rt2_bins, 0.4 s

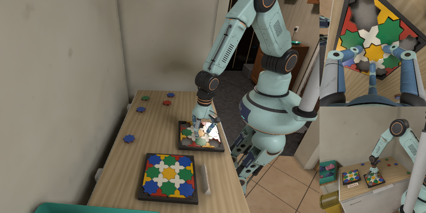R 380 245 52, 0 1 -100, 100 1 0, 55, tips 0 -36 146, 31 18 146, -31 17 146. Base. Camera 517 914 591, 7 -85 -52, -100 -8 -1

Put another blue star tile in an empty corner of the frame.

0 148 115 136 128 128 121 131 128 123 128 133 130 128 123 131 128 128 128 128
